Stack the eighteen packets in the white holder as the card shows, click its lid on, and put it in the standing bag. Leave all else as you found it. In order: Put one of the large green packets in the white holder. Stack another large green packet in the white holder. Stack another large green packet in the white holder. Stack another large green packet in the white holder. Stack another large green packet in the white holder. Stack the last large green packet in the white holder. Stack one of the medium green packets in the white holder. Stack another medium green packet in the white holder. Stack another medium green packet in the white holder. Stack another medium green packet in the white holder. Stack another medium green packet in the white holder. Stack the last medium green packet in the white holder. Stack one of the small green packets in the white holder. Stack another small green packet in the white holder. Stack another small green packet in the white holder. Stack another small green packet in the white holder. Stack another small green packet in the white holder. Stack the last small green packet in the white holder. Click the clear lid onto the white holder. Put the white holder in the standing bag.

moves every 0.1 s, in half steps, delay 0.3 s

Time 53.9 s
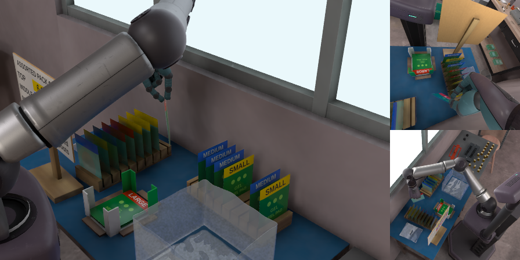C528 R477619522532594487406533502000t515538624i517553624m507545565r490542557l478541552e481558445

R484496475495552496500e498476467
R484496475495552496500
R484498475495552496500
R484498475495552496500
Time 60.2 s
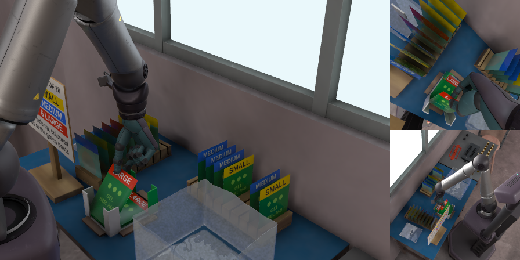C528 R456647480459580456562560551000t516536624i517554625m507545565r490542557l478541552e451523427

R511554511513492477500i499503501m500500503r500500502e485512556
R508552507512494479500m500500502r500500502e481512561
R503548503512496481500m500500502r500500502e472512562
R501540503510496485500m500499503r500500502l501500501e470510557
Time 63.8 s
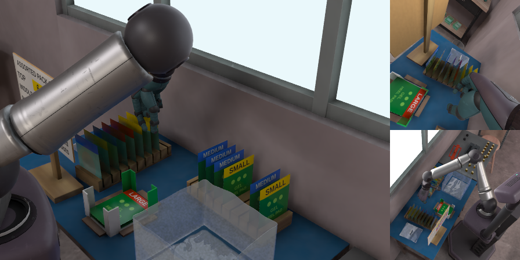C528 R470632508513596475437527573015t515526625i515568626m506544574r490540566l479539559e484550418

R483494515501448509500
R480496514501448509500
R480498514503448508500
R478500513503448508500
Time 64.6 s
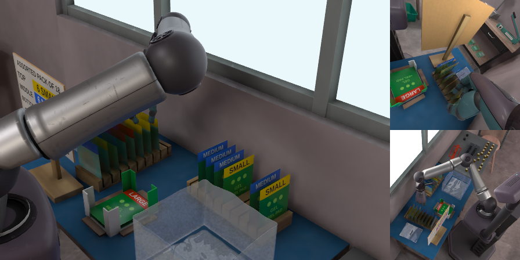C528 R465630514515598486405519527015t515526625i515568626m506544574r490540566l479539559e490563430

R477500510503448510500
R478500513503448510500e491530550
R478500513503448510500e491534550
R478502513503446508500
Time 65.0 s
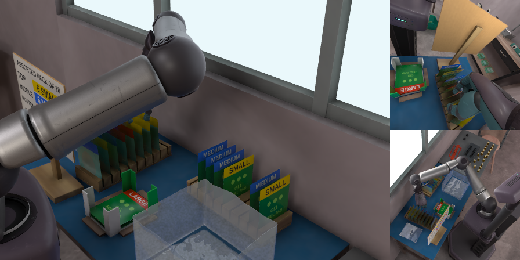C528 R462630516515599492401515499015t515526625i515568626m506544574r490540566l479539559e489567437

R479502511502446507500
R479502511502448507500
R479500511502448507500
R478502513503448508500
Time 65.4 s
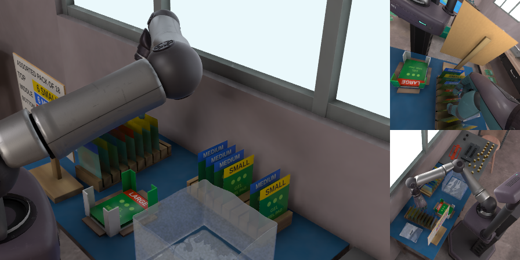C528 R458631519511599497405510471015t515526625i515568626m506544574r490540566l479539559e488572445

R477504510503450508500e475504544
R479506509502454507500e472496541
R484516507500466504500e478498530
R490524505501480503500
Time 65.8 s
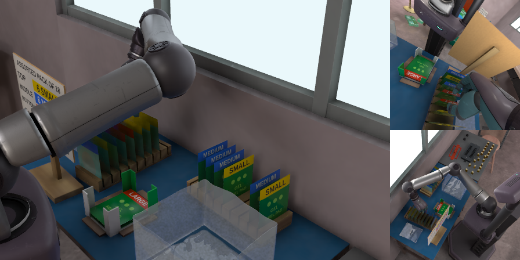C528 R455631521507600501417507445015t515526625i515568626m506544574r490540566l479539559e485574452

R496522500
hold
R499504497500498500500
hold
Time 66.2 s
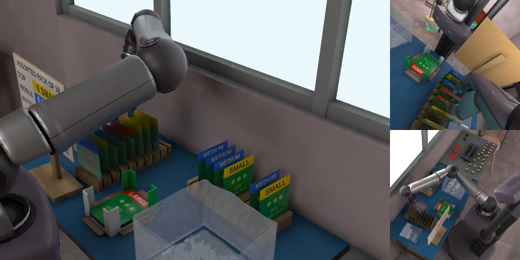C528 R452633523504600503430505429015t515526625i515568626m506544574r490540566l479539559e481574457

hold
hold
R501504498t499506500i500493500
R500510500
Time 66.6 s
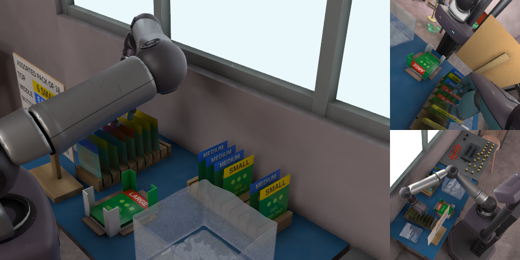C528 R452635523503600503431505428015t515526625i515568626m506544574r490540566l479539559e481575458

R500520500t500506500i501493500
R499526502t501506500i501494500
R502526501t501504499i501495499
R502522501t501508497i501491497m500500497r500500498l500500498
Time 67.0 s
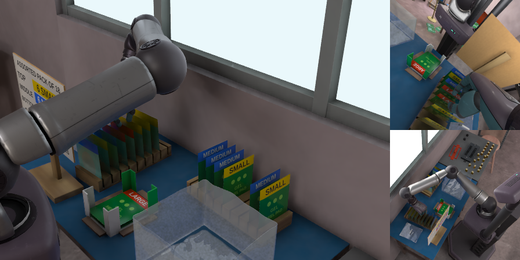C528 R452636523503600503431504427007t515531625i515562626m506544574r490540566l479539559e481575458

R502514501t500501500i500500499m500500501r500500501l500499500
Ri499502501m500500501r500500501
Rt500499500i500501500m500500501r500500501
Rt500505498i501494498m500500497r500500497l501501498
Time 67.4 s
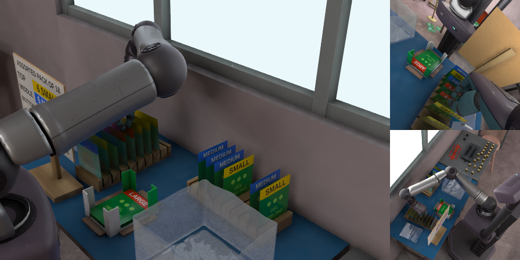C528 R452640524503600503431504427000t516538623i517554624m506544573r490540565l479539558e481577459

Rt499500500i500501500m500499500r500501500l500501500
Rm500500501r500500501
hold
hold
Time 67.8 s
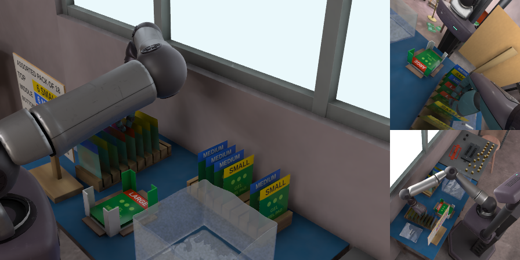C528 R452641524503600503431504427000t516538623i517554624m506544573r490540565l479539558e481578459

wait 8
R499496497
R499484497
R498468495
R498442495
R502420490500502500500e487444489
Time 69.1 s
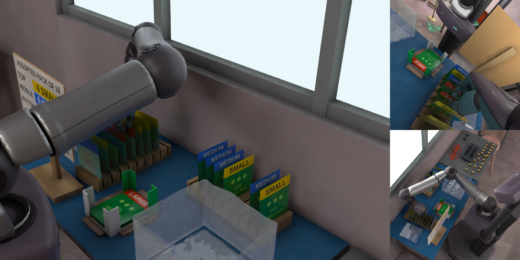C528 R452641524503600503431504427000t515536624i516557625m506544574r490540566l478539559e481578459

R522410470498510499500e496434466
R546412447497518497500
R561428429495528496500
R565444424493536495500
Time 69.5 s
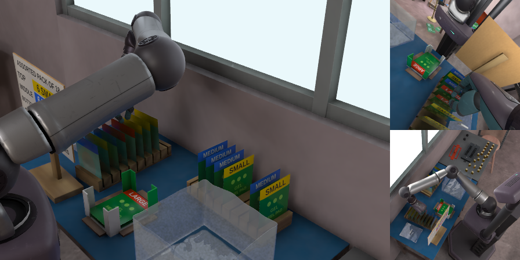C528 R452632523503600503431504428000t515536624i516557625m506544574r490540566l478539559e480574458

R545464438490544492500
R524480455488548491500
R503490469488550491500
R495494474488550491500
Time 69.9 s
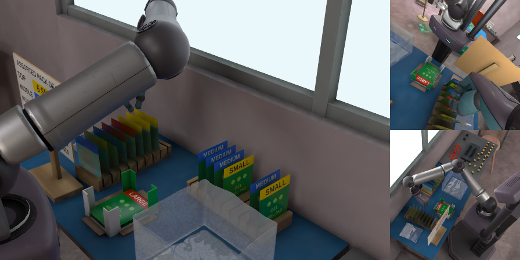C528 R462621513506600500421505439000t515536624i516557625m506544574r490540566l478539559e482563448

R493494478490552492500
R491494479490552492500e503478465
R493494480490552492500e501478464
R493496480488550491500e498476465
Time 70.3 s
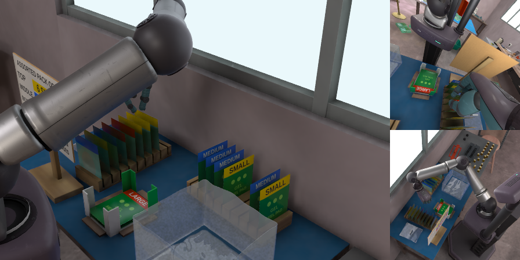C528 R463619508510599491408506462000t515536624i516557625m506544574r490540566l478539559e484559440

R493496480489550489500e494472466
R491496479489550489500
R491494479491550490500
R493496480490550492500
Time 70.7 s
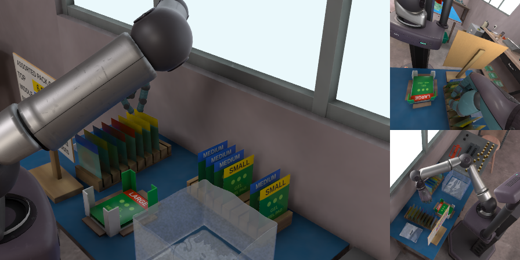C528 R462619505511598482401509489000t515536624i516557625m506544574r490540566l478539559e484555434

R495496481490552492500
R496498481490552492500
R494500483490552492500
R495500485490550492500
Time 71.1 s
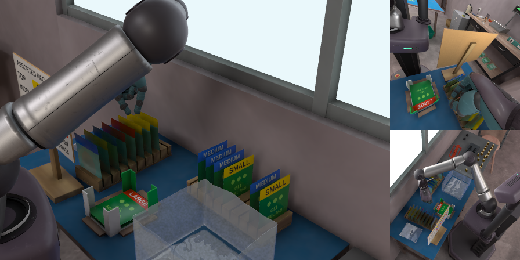C528 R461618502510596474402514515000t515536624i516557625m506544574r490540566l478539559e482549429

R495502485490550492500
R497502486489550489500
R496502488489552489500
R498504489489552489500
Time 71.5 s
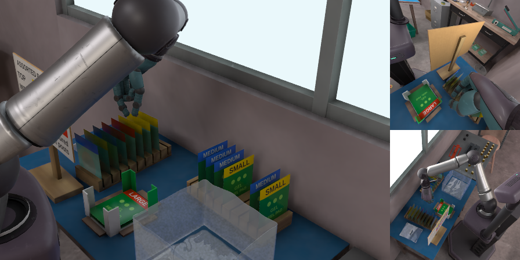C528 R460618499506594466411520541000t515536624i516557625m506544574r490540566l478539559e479544424

R497506490490550492500
R499506491490550492500
R499508491490550492500
R499508491491550490500
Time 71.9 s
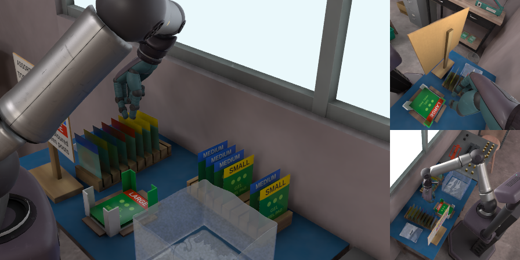C528 R459619498500591459427528563000t515536624i516557625m506544574r490540566l478539559e474538420

R497508490491550490500
R499506491491550490500e465472491
R499508491489552489500e464472493
R499508491488552491500
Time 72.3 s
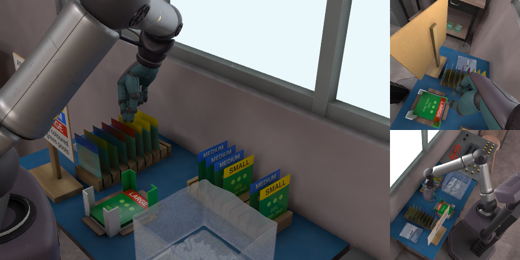C528 R459620496493589455448535578000t515536624i516557625m506544574r490540566l478539559e469533419

R500508489488552491500
R497508490490550492500
R500506489491550490500
R498506489491550490500
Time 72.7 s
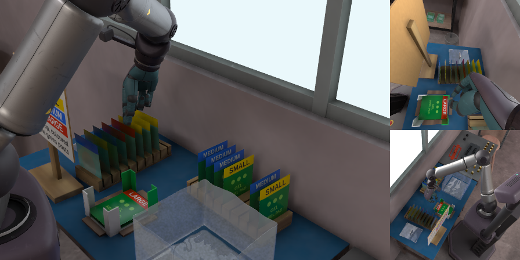C528 R459621495484587453474542587000t515536624i516557625m506544574r490540566l478539559e463528417

R500506489489550489500
R500508489489550489500
R499508491489550489500
R500508489491550490500
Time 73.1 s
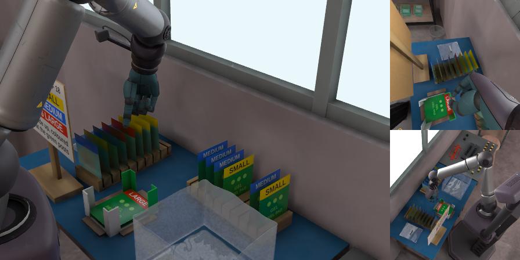C528 R458623494475585454500548588000t515536624i516557625m506544574r490540566l478539559e457524418

R498506489490552492500
R498508489490550492500
R498522489490548492500
R499536491492540493500
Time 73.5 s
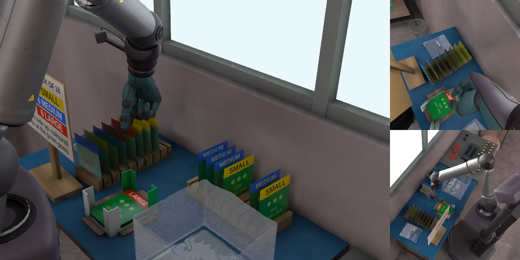C528 R458624493467584457527552581000t515536624i516557625m506544574r490540566l478539559e450520419

R498544493494528493500
R498544495
R500530496
hold
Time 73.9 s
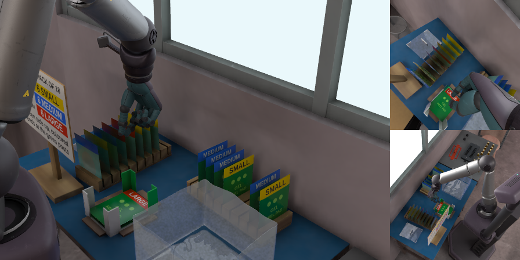C528 R458628492460583462548554569000t515536624i516557625m506544574r490540566l478539559e445519421

hold
R499500497
hold
hold
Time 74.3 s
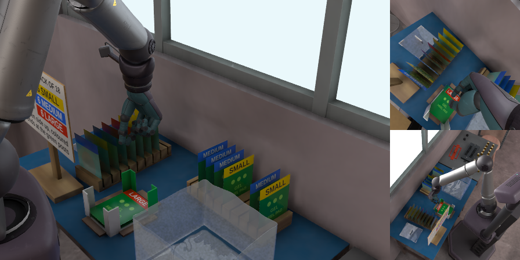C528 R458633492460583462551555566000t515536624i516557625m506544574r490540566l478539559e447520424

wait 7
R499498497500502500500
hold
hold
hold
hold
hold
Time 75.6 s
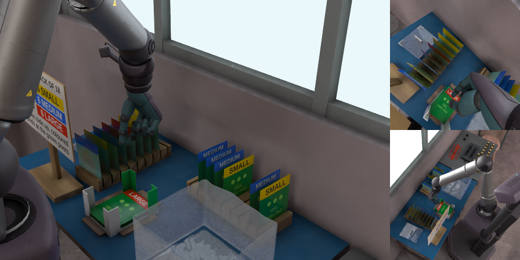C528 R458633492459583463552555566000t515536624i516557625m506544574r490540566l478539559e447520424

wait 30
R498500499502494501500t500490500i499510500
R497500501504490501500
R498500506505478504500
R496500509508470507500
R497500514510460508500
R496502516512454509500
R495500519512450509500e553528495
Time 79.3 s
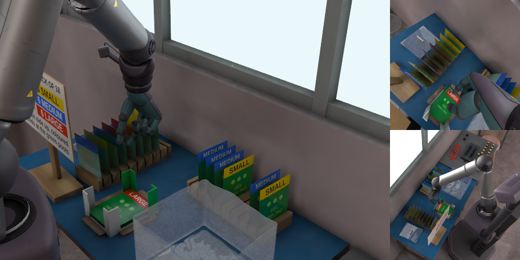C528 R457633492461584462548554569013t514527624i515566625m506544574r490540566l478539559e448520424

R493502519511450511500
R494502517513450511500
R495502518513450511500
R495500518513450511500
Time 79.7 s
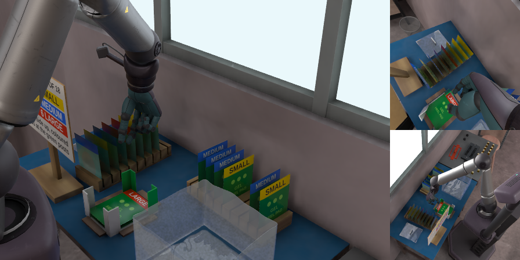C528 R457633495466584457528552581014t515526624i515567625m506544574r490540566l478539559e454523424

R495500518513450511500
R495500518513450511500
R495502518514450509500
R495502518512450509500
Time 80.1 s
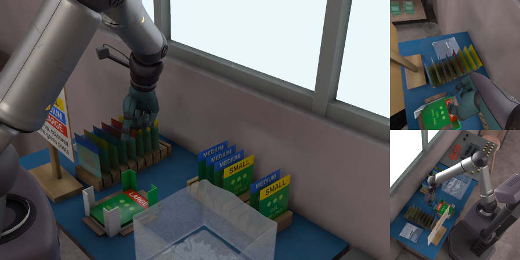C528 R457634498474585455501548588014t515526624i515567625m506544574r490540566l478539559e463529423

R494502517512450509500
R494500517511450511500
R494500517513448511500
R494500517513448511500
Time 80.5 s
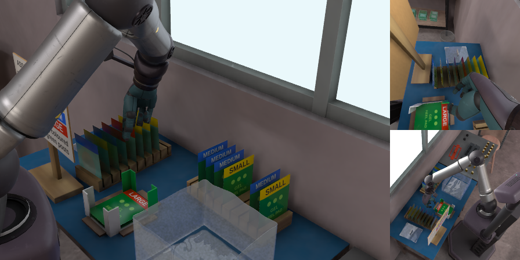C528 R457634501482587454475541588014t515526624i515567625m506544574r490540566l478539559e471535424

R495500518513450511500
R495500518511450511500
R496500516511450511500
R494498515512450509500
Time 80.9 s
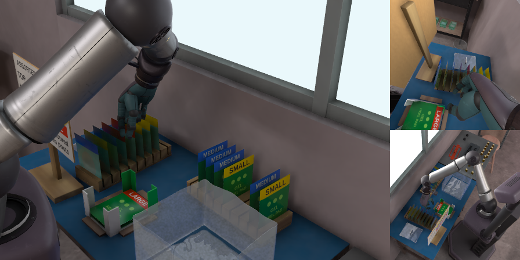C528 R456635504489589456449533579014t515526624i515567625m506544574r490540566l478539559e477543427

R494498515514450509500
R496496516513450511500e523548528
R496496516513450511500e520548531
R496496516511450511500e517548534
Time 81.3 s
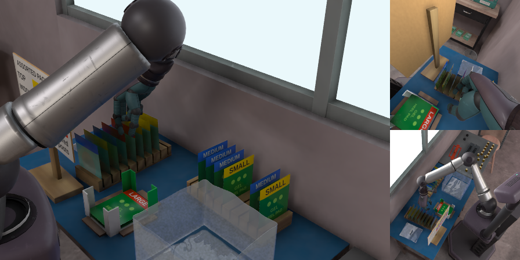C528 R456635507496591459427525564014t515526624i515567625m506544574r490540566l478539559e481550431

R496496516511450511500
R494494515512450509500
R494494515511448511500
R496494516512448509500
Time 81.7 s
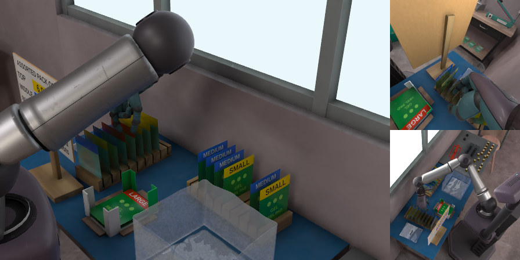C528 R455635510501594465411517543014t515526624i515567625m506544574r490540566l478539559e485557435

R496494516511450511500
R496492516513450511500
R497494514513450511500
R497494514514450509500
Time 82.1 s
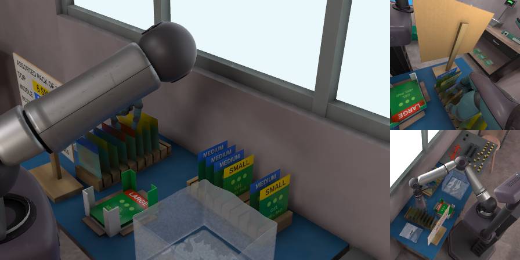C528 R455634513505596472402510517014t515526624i515567625m506544574r490540566l478539559e485562441

R497494514512450509500
R496492516512450509500
R499494515511448511500
R497494514511448511500
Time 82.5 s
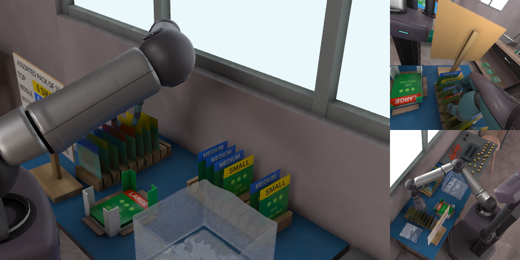C528 R454633517506598480401504490014t515526624i515567625m506544574r490540566l478539559e485567447

R497494514511448511500
R498494516512450509500e484520537
R496494516512450509500e485522535
R499496515512452509500e485520533
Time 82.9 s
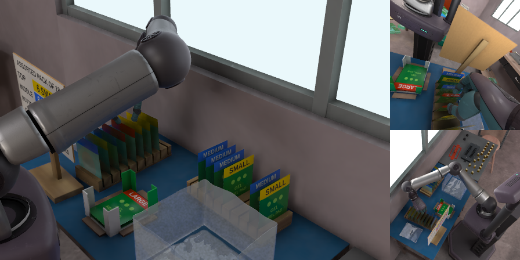C528 R454633520505599488407500463014t515526624i515567625m506544574r490540566l478539559e483570453

R498500512510456508500e480506529
R499512508508468507500e481494523
R499522504505480504500
R499520502
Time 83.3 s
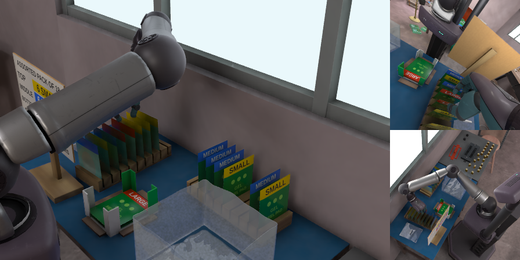C528 R454632523502600495421499439014t515526624i515567625m506544574r490540566l478539559e480573458

hold
R499504497
hold
hold
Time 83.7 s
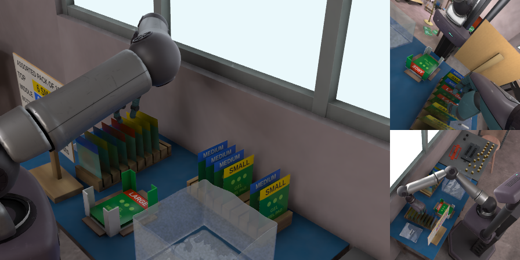C528 R453635524499600499431499428014t515526624i515567625m506544574r490540566l478539559e478572461

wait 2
R497504497t500505500i500495500
R495510496503500499500i501490500
R495520496t500505500i500495500
R495526496t500504500i500495500
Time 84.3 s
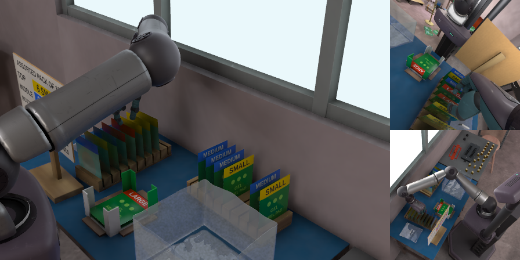C528 R453635524499600499431499428014t515526624i515567625m506544574r490540566l478539559e478573461

R497526497501500498500t500504500
R499522497t500504500
R499514497i501497499r500500499
Rt501506498i501493498m500500497r500500497l501500498
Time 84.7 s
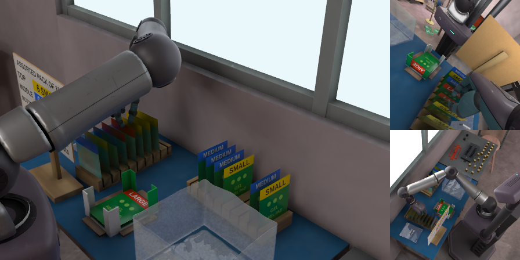C528 R453638524500600500431500428005t515532624i516560625m506544574r490540566l478539559e478573461

Rt500501500i500498500m500500499r500500499l501500500
Rt500505499i500496499m500500498r500501499l501500499
Ri501496499m500500497r500500497l500500498
hold
